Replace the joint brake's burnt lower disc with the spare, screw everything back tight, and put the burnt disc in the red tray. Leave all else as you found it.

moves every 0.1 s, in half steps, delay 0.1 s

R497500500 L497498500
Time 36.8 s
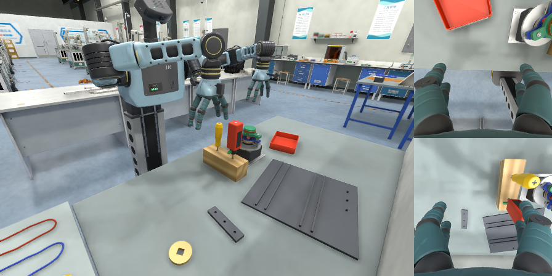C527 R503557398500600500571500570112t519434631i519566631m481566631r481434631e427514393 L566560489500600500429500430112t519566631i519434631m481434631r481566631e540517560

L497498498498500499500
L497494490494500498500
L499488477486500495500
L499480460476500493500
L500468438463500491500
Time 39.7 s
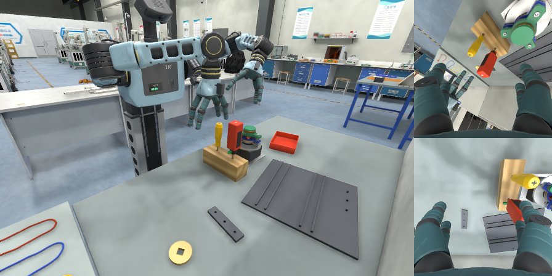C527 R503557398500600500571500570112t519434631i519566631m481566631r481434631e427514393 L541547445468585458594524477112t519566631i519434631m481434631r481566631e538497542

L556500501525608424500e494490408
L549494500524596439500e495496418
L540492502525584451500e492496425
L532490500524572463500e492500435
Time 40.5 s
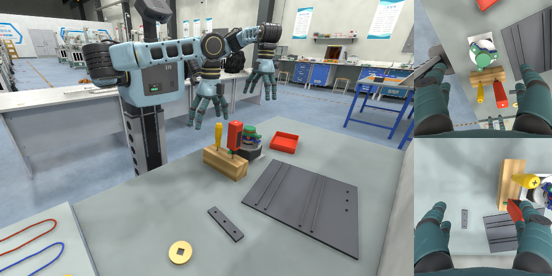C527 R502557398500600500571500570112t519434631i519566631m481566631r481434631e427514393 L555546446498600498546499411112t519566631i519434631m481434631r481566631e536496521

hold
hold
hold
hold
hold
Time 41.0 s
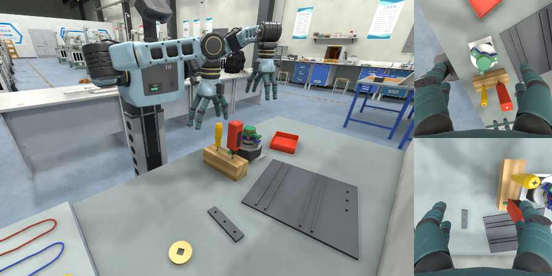C527 R502557398500600500571500570112t519434631i519566631m481566631r481434631e427514393 L556546446500600500542500409112t519566631i519434631m481434631r481566631e536496520

hold
L495498504
hold
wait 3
R494498501500492500500t500512500i500488500m500488500r500512500
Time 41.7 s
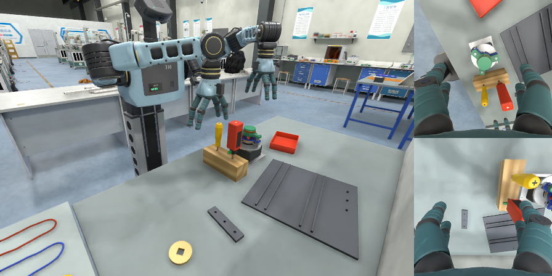C527 R502557398500600500571500570112t519434631i519566631m481566631r481434631e427514393 L555545446500600500542500409112t519566631i519434631m481434631r481566631e536496520

R489498502500484500500
R482498502500472500500t500511500i500489500m500489500r500511500
R476496503500462500500t500510499i500490499m500490499r500510499
R473496503500456500500t500501500i500500499m500500499r500500499
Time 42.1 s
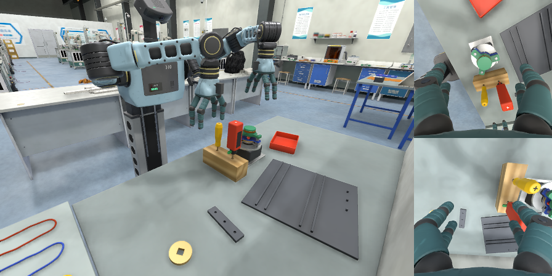C527 R500557398500600500561500579087t519449631i519552632m481552632r481448632e425514392 L555545446500600500542500409112t519566631i519434631m481434631r481566631e536496520

R472496505500452500500t500509501i500486501m500486501r500514501
R470496504500452500500t500504500i500496500m500496500r500504500
R470494504500450500500i500496500m500496500r500504500
R470494504500450500500t500504500i500492500m500492500r500508500
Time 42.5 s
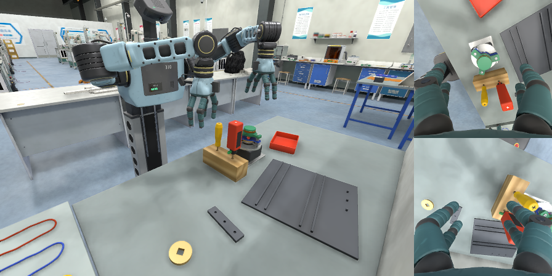C527 R496557398500600500537500593074t519455631i519545632m481545632r481455632e421515390 L555545446500600500542500409112t519566631i519434631m481434631r481566631e536496520

R472496505500450500500t500517499i500473497m500473497r500527497
R472496505500452500500t500499500i500501500m500501500r500499500
R472496505500452500500
R470496504500452500500i500514500m500514500r500486500
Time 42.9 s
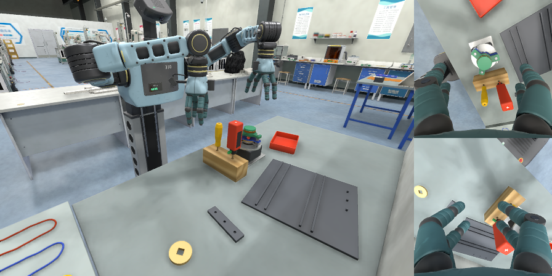C527 R492556399500600500510500600064t519458632i519538632m481538632r481462632e417515388 L555545446500600500542500409112t519566631i519434631m481434631r481566631e536496520

R470496504500450500500
R470496504500450500500
R470494504502450501500
R472494505502450501500
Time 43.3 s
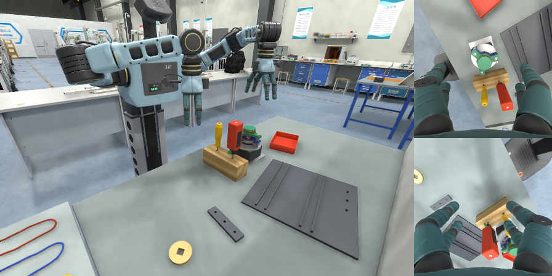C527 R487555399501600500481500598074t519455631i519545631m481545631r481455631e413516386 L555545446500600500542500409112t519566631i519434631m481434631r481566631e536496520

R472494505500452500500
R472496505500452500500
R471496506500452500500
R470496504499450502500
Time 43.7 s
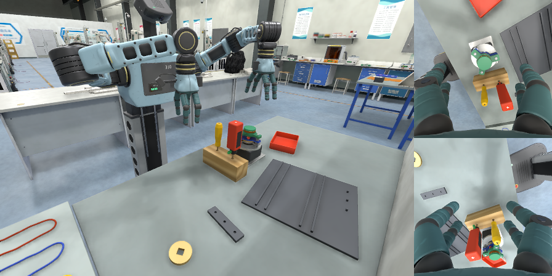C527 R483555400501600500455500589074t519455631i519545631m481545631r481455631e409517385 L555545446500600500542500409112t519566631i519434631m481434631r481566631e536496520

R472496505499450502500
R470496504500450500500
R472496505500452500500
R471496506500452500500
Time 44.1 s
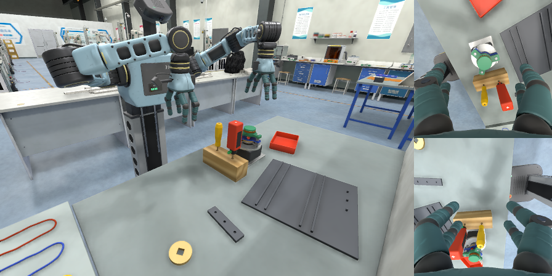C527 R478554400500600500431500572074t519455631i519545631m481545631r481455631e405518384 L555545446500600500542500409112t519566631i519434631m481434631r481566631e536496520

R472494505500452500500
R472496505500452500500
R473496503500454500500
R478496504500460500500
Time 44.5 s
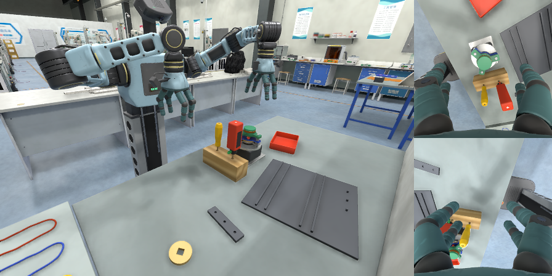C527 R474554401501600500414501551074t519455631i519545631m481545631r481455631e402519384 L555545446500600500542500409112t519566631i519434631m481434631r481566631e536496520

R480496503500470500500
R488498504500482500500
hold
hold
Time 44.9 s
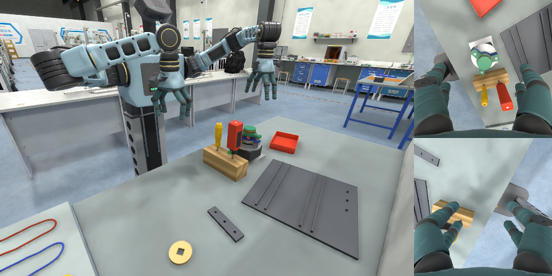C527 R472553401501600500408501539074t519455631i519545631m481545631r481455631e400520383 L555545446500600500542500409112t519566631i519434631m481434631r481566631e536496520

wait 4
R498498503
hold
hold
B502500504
B510501517
B520503534
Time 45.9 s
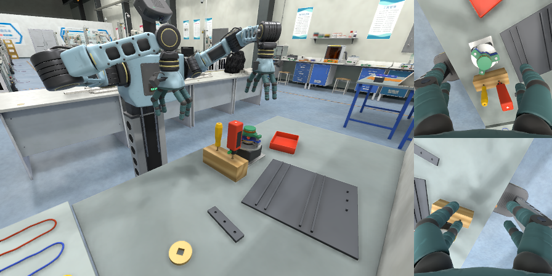C527 R472553401501600500408501538074t519455631i519545631m481545631r481455631e403520382 L556545447500600500543500410112t519566631i519434631m481434631r481566631e537496521

B529505551
R508502499500498503500 B536507562
B539507568
B539507568
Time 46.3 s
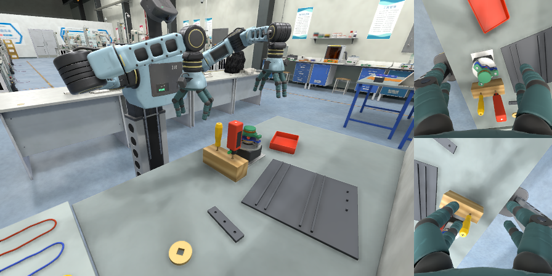C527 R498554402500600500403500524074t519455631i519545631m481545631r481455631e435520373 L574546459500600501556500417112t519566631i519434631m481434631r481566631e544496531

L494496505 B535506562
B528505549
B518503533
B508502515
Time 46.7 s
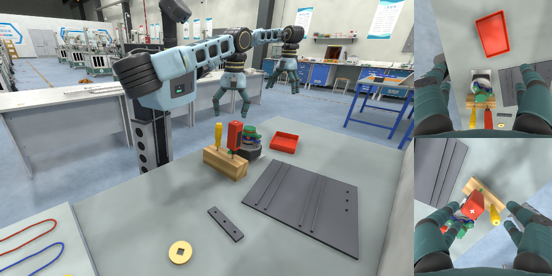C527 R525553408500600500400500507074t519455631i519545631m481545631r481455631e464519369 L591546477500600500569500427112t519566631i519434631m481434631r481566631e549495542

hold
hold
hold
hold
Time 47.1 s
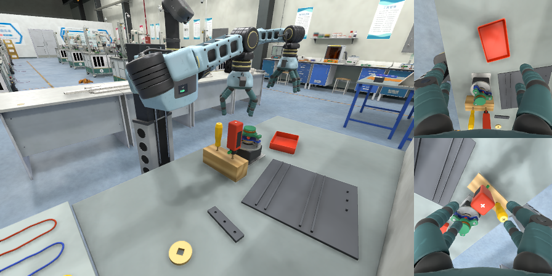C527 R526553409500600500400500506074t519455631i519545631m481545631r481455631e465519369 L591545479500600500570500428112t519566631i519434631m481434631r481566631e549496543

hold
hold
hold
hold
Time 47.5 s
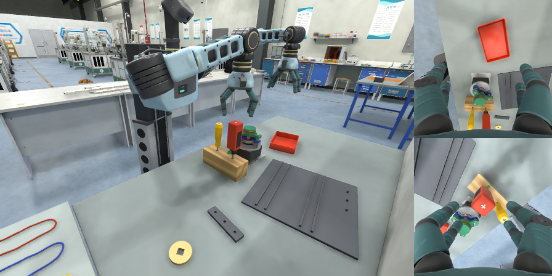C527 R527553409500600500400500506074t519455631i519545631m481545631r481455631e465520369 L592546479500600500570500428112t519566631i519434631m481434631r481566631e549496542

hold
hold
hold
R499508502t500504500i500495500m500495500r500505500
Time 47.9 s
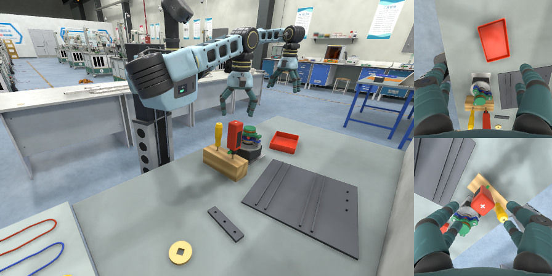C527 R527553409500600500400500506074t519455631i519545631m481545631r481455631e465520369 L591545479500600500570500428112t519566631i519434631m481434631r481566631e549496542

R497522500500498500500
R497546500500496500500t500504500
R500570500500494500500t500504500i500495500m500495500r500505500
R500588500t500504500i500495500m500495500r500505500
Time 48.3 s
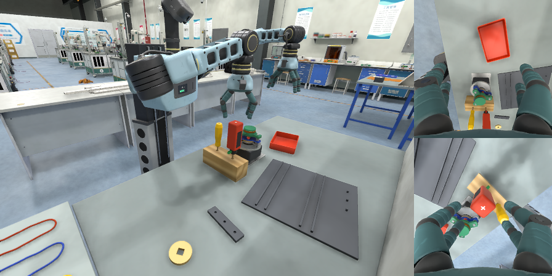C527 R527558409500600500400500504066t519459631i519540631m481540631r481460631e465522368 L591545479500600500570500428112t519566631i519434631m481434631r481566631e549496542

R500600500t500504500i500495500m500495500r500505500
R499600502t500505500i500495500m500495500r500505500
R499592502t500505500i500495500m500495500r500505500
R497572500t500505500i500495500m500495500r500505500
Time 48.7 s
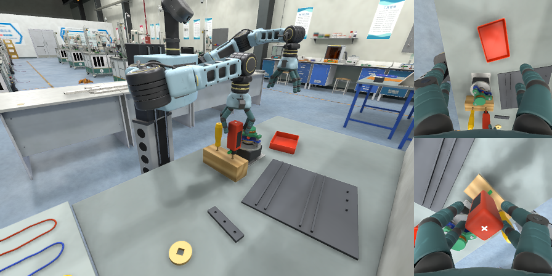C527 R528574409500600500400500503054t519464631i519535631m481535631r481465631e464529367 L591545479500600500570500428112t519566631i519434631m481434631r481566631e549496542

R497550500t500505500i500495500m500495500r500505500
R497526500t500505500i500495500m500495500r500505500
Rt500506500i500495500m500495500r500505500
R499502502t500506500i500494500m500494500r500506500
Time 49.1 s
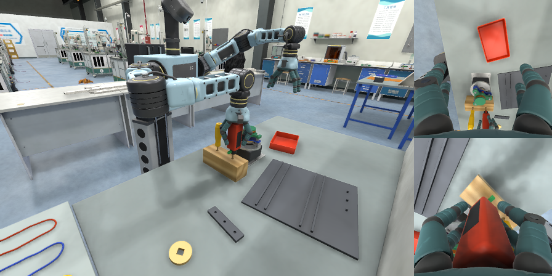C527 R527582409500600500400500503043t519470631i519529631m481529631r481471631e463531367 L591545479500600500570500428112t519566631i519434631m481434631r481566631e549496542

Rt500506500i500494500m500494500r500506500
Rt500506500i500494500m500494500r500506500
Rt500506500i500494500m500494500r500506500
Rt500506500i500494500m500494500r500506500
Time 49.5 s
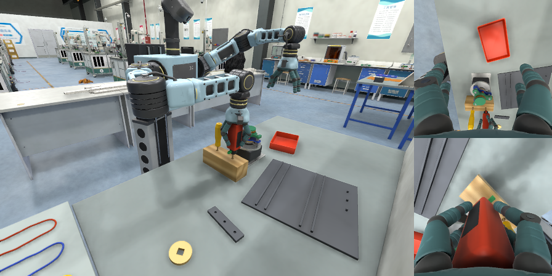C527 R527583409500600500400500503029t519478632i519523631m481523631r481477631e463532367 L591545479500600500570500428112t519566631i519434631m481434631r481566631e549496542

Rt500506500i500494500m500499500r500501500
Rt500506498i500491497m500490497r500510497
Rt500517492i500474488m500472488r500527488
Rt500523488i500465480m500463480r500536480
Ri500467481m500465481r500534481
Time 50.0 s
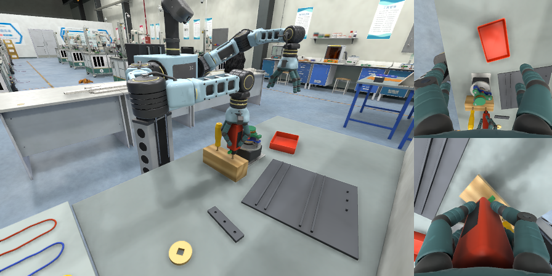C527 R527583409500600500400500503019t519483631i519518631m481520631r481481631e463532367 L591545479500600500570500428112t519566631i519434631m481434631r481566631e549496542

Rt499520490i500468482r500533482
R497494500
R497488500
R499476502
R499456502
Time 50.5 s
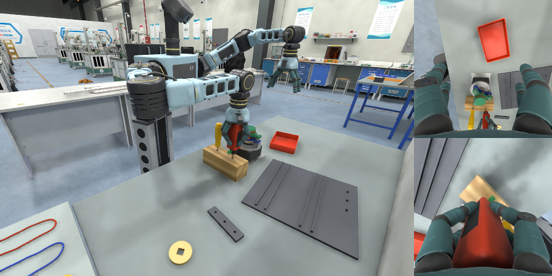C527 R527582409500600501400500503018t519484630i519518631m481519631r481482631e463531367 L592545479500600500570500428112t519566631i519434631m481434631r481566631e549496542

R499434502
R496416502t499522489i500464479m500462478r500536479
R496410502498502499500t499525487i500461475m500459474r500540475
R502420504498516499500t499528484i500458470m500456469r500543470e510462507
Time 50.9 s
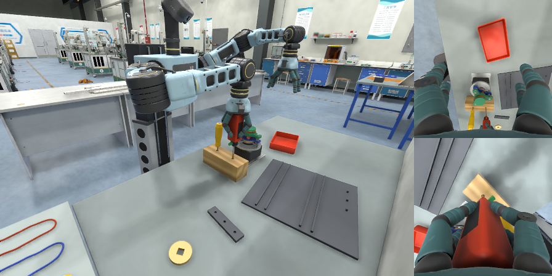C527 R527570409500600500400500503017t519484630i519518631m481519631r481482631e464527367 L591545479500600500570500428112t519566631i519434631m481434631r481566631e549496542

R509432509500530500500
R518446516500542500500
R527454524502546501500t499527485
R534460529500548500500
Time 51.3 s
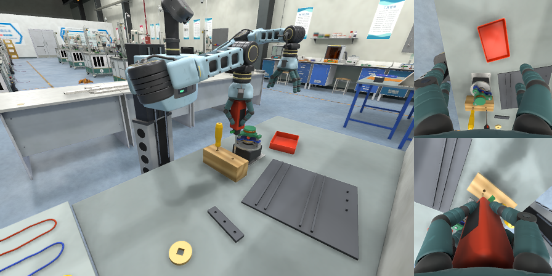C527 R530560410500600500403500523017t519485630i519517630m481519631r481482631e467522370 L591545479500600500570500428112t519566631i519434631m481434631r481566631e549496542

R536462533500548500500
R536462533500548500500
R536462533500548500500
R536464533500548500500
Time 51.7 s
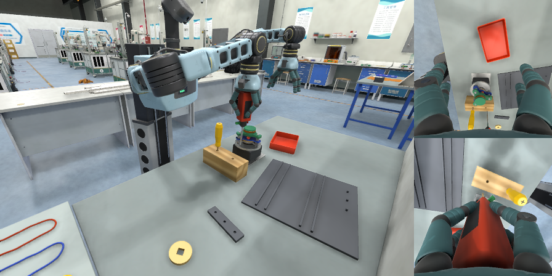C527 R536554416500600500413499548017t519485630i519517630m481519631r481482631e475518374 L592545479500600500570500428112t519566631i519434631m481434631r481566631e549496542

R536462533500548500500e534464534
R536464533500548500500e532458538
R537462531501548498500e531458539
R538466532501548498500
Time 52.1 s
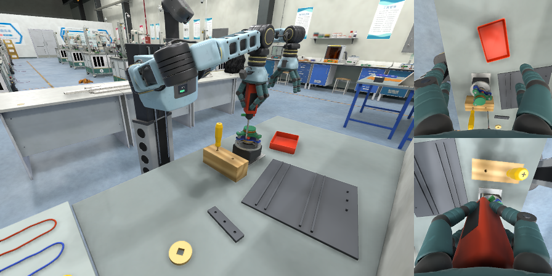C527 R543549421499600501429499571017t519485630i519517630m481519631r481482631e480512380 L592545479500600500570500428112t519566631i519434631m481434631r481566631e549496542

R537470534501546498500
R539476535498546499500
R541480536498546499500
R542484537500548500500
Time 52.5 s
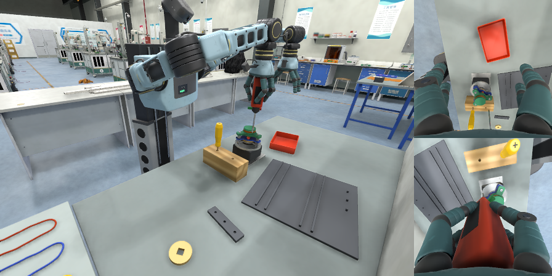C527 R550545427500600501451499587017t519485630i519517630m481519631r481482631e486508388 L592545479500600500570500428112t519566631i519434631m481434631r481566631e549496542

R542488537501546498500
R536492533501540498500
R527492524500530497500
R514494515501518498500
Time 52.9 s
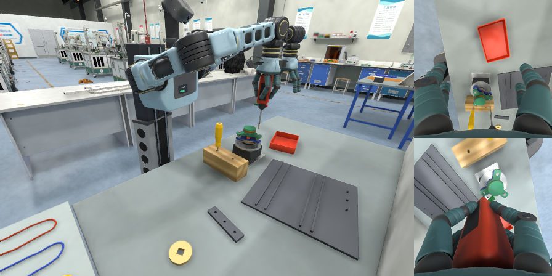C527 R556544432500600501473499596017t519485630i519517630m481519631r481482631e491507395 L592545479500600500570500428112t519566631i519434631m481434631r481566631e549496543

hold
hold
hold
R496496499498500499500
hold
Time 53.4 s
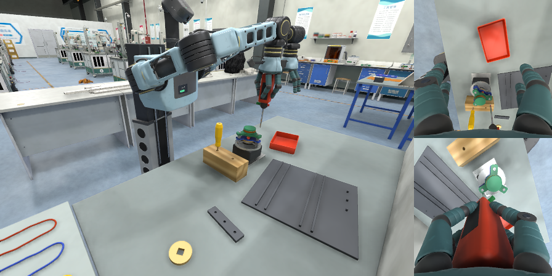C527 R557543433500600501476499597017t519485630i519517630m481519631r481482631e492507396 L592545479500600500570500428112t519566631i519434631m481434631r481566631e549496543

R496502499
R494512498
R491522496
R491526496500498500500
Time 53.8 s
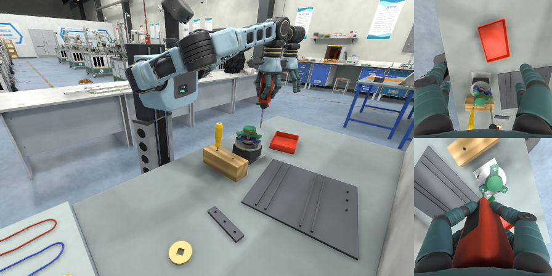C527 R557545433500600501476499597017t519485630i519517630m481519631r481482631e492507395 L592545479500600500570500428112t519566631i519434631m481434631r481566631e549496543

R492526497
R494524498
R496522499
R496522499
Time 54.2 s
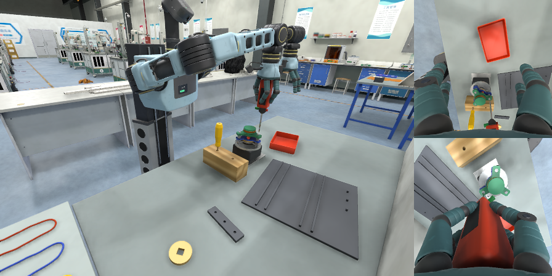C527 R556549432500600501476499597017t519485630i519517630m481519631r481482631e491509393 L592545479500600500570500428112t519566631i519434631m481434631r481566631e549496543

R497518500
Rt499526486i501458470m501456469r501542470
R497512500i501458470m501457469r501542470
R498512499
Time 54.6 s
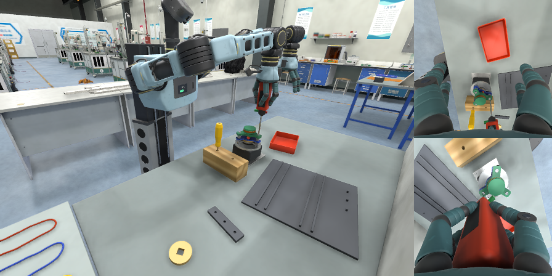C527 R556551433501600501476500597016t519485630i519517630m481519631r481482630e491510393 L591545479500600500570500428112t519566631i519434631m481434631r481566631e549496542

Ri501458470m501457470r501542471
hold
hold
Rt498526486i501458471m501457470r501542471
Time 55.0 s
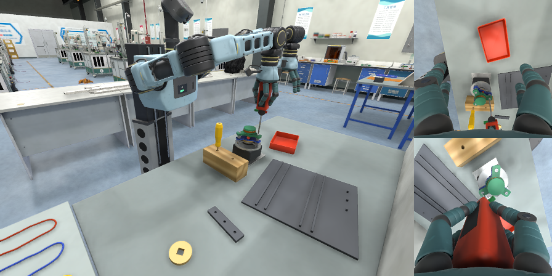C527 R556551433501600501476499597016t520485630i519517630m481518630r481482630e491510393 L591545479500600500570500428112t519566631i519434631m481434631r481566631e549496542

R500516497i501459471m501457470r501542471
Ri501458471m501457470r501542471
R498516499t499528484i500459471m500457471
hold
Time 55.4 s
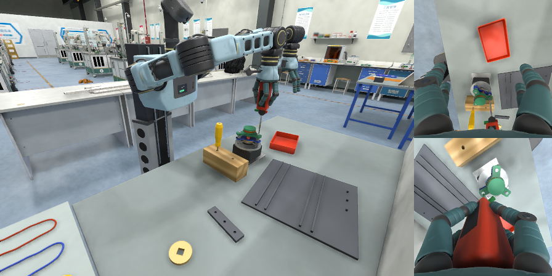C527 R556550433501600501476499597016t519484630i519517630m481519630r481482630e491510393 L591545479500600500570500428112t519566631i519434631m481434631r481566631e549496542

hold
hold
hold
hold
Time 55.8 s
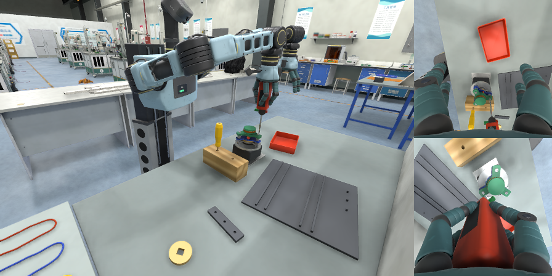C527 R556550433501600501476499597016t519485629i519517630m481519630r481482630e491510393 L591545479500600500570500428112t519566631i519434631m481434631r481566631e549496542

hold
hold
R498518499
hold
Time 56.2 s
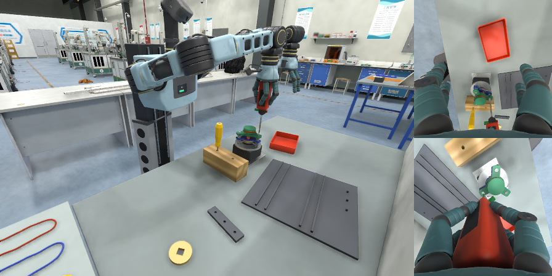C527 R556550433501600501476499597016t519485629i519517630m481519630r481482630e491510393 L591545479500600500570500428112t519566631i519434631m481434631r481566631e549496542

hold
hold
R498518499
hold
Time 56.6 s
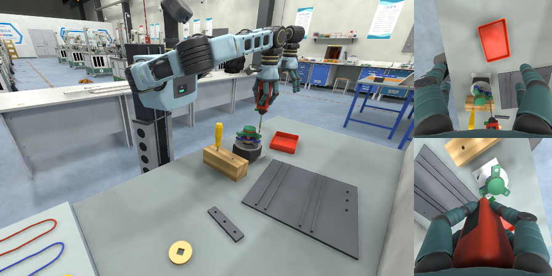C527 R556550433501600501476499597016t519485629i519517630m481519630r481482630e491510393 L591545479500600500570500428112t519566631i519434631m481434631r481566631e549496542

hold
hold
hold
hold
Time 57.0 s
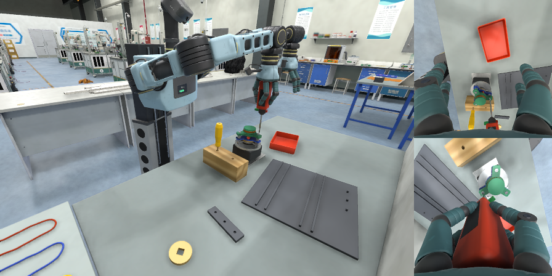C527 R556550433501600501476499597016t519485629i519517630m481519630r481482630e491510393 L591545479500600500570500428112t519566631i519434631m481434631r481566631e549496542

hold
hold
hold
R498508499
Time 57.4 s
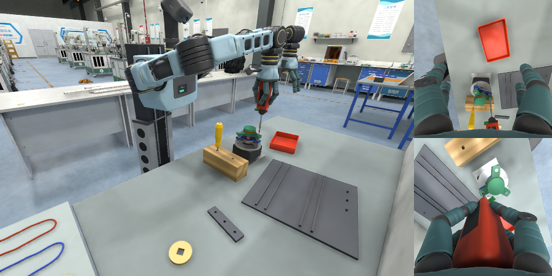C527 R556550433501600501476499597016t519485629i519517630m481519630r481482630e491510393 L591545479500600500570500428112t519566631i519434631m481434631r481566631e549496542

R500498497
R498488499
R497482500
R497480510
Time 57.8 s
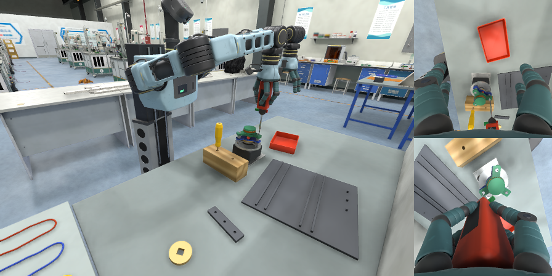C527 R557550432500600501476499597016t519485629i519517630m481519631r481482630e491509394 L592546479500600500570500428112t519566631i519434631m481434631r481566631e549496542

R499482526
R505488552
R505492575
R489496588
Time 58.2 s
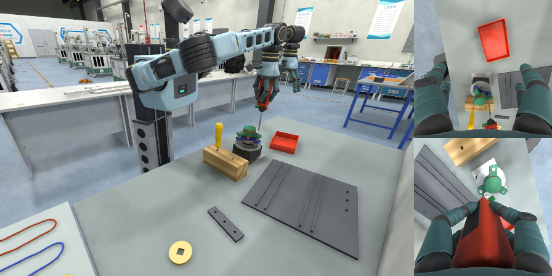C527 R557547437500600501476499597016t519485629i519517630m481519631r481482630e494508399 L591545479500600500570500428112t519566631i519434631m481434631r481566631e549496543

R467498584
R458502563
R464506541
R479512519
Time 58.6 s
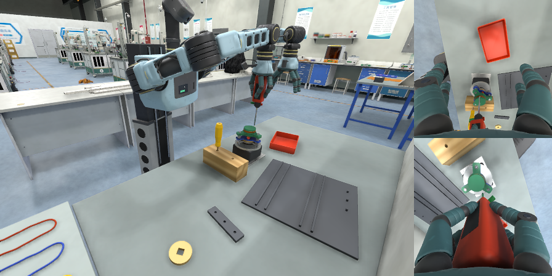C527 R553547450500600500475500597016t519485629i519517630m481519631r481482630e495507401 L592545479500600500570500428112t519566631i519434631m481434631r481566631e549496543

R490516507
R496522499
R496522499
R496516499
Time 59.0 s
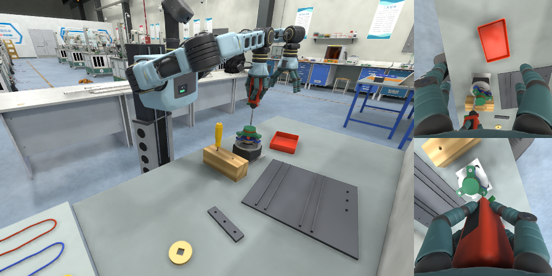C527 R552551452500600500476500597016t519485629i519517630m481519631r481482630e495508401 L592545479500600500570500428112t519566631i519434631m481434631r481566631e549496542

hold
hold
hold
hold
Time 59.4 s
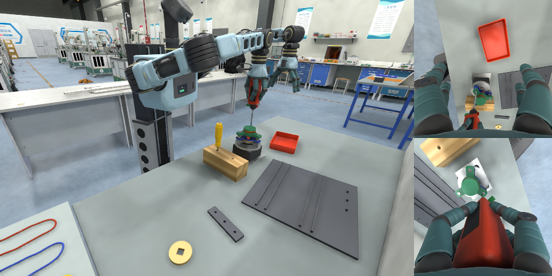C527 R552551452501600501476500597016t519485629i519517630m481519631r481482630e495508401 L591545479500600500570500428112t519566631i519434631m481434631r481566631e549496542

hold
R497512498
hold
hold
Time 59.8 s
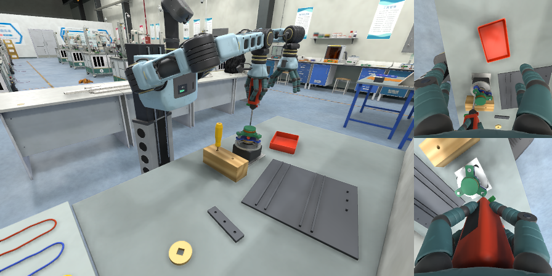C527 R552551452501600501476499597016t519485629i519517630m481519631r481482630e495508401 L591545479500600500570500428112t519566631i519434631m481434631r481566631e549496542

hold
hold
hold
hold
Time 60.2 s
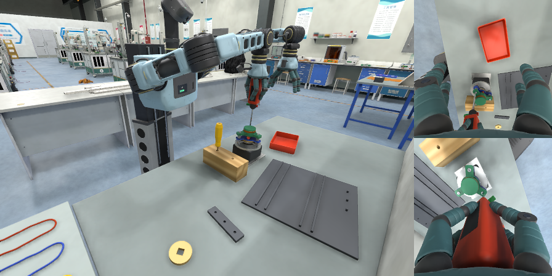C527 R552550452501600501476499597016t519485629i519517630m481519631r481482630e495508401 L591545479500600500570500428112t519566631i519434631m481434631r481566631e549496542

hold
hold
hold
hold
